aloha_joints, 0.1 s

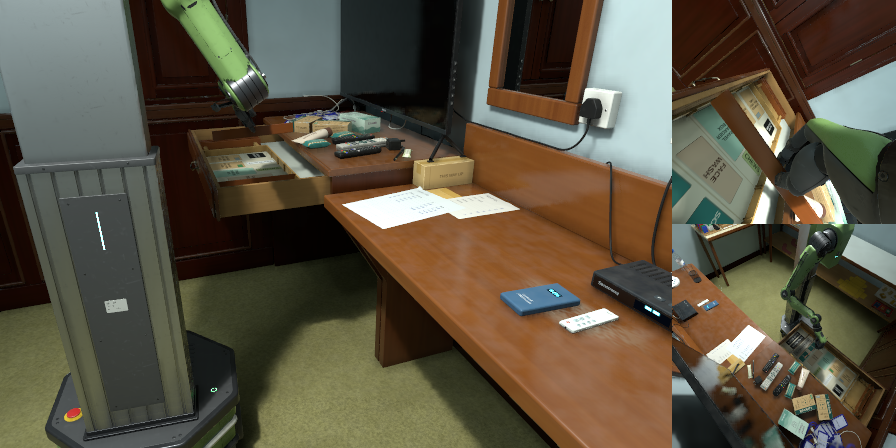R joints -11 31 104 -46 6, 463 -387 882, 18 -43 -88, 98 11 15, 0, tips 15 40 124, 24 54 125, 6 53 125, -10 43 56. Torso joints 817. Base. Camera -1197 -252 1226, 89 -23 -39, -25 -97 0
[-0.198, 0.548, 1.807, -0.806, 0.104, 0.00, 0.015, 0.040, 0.124, 0.024, 0.054, 0.125, 0.006, 0.053, 0.125, -0.010, 0.043, 0.056, 0.817, 0.000, 0.000, 0.000]

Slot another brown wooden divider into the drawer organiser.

[-0.185, 0.520, 1.754, -0.755, 0.060, 0.00, 0.016, 0.056, 0.118, 0.022, 0.046, 0.122, 0.005, 0.046, 0.121, -0.010, 0.042, 0.056, 0.817, 0.000, 0.000, 0.000]
